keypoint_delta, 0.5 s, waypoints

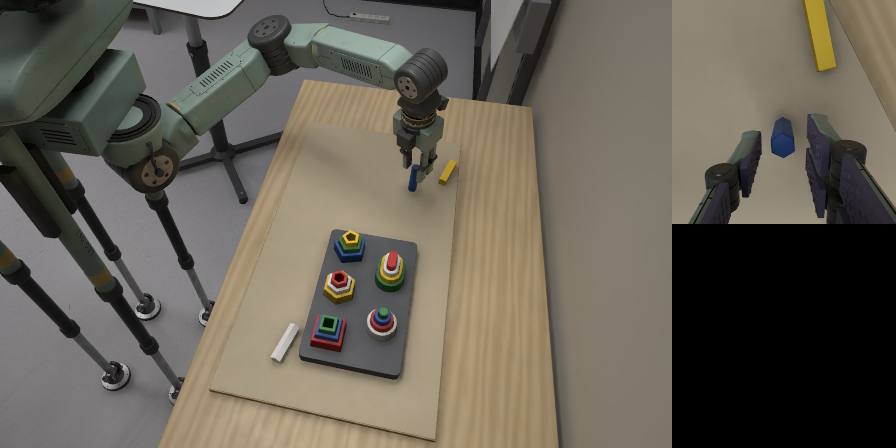R 171 729 729, 11 99 12, 74 0 -67, 32. Base. Camera 820, 0 79 62, 100 0 0

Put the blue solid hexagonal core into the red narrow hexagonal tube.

R515497518472504467476504473
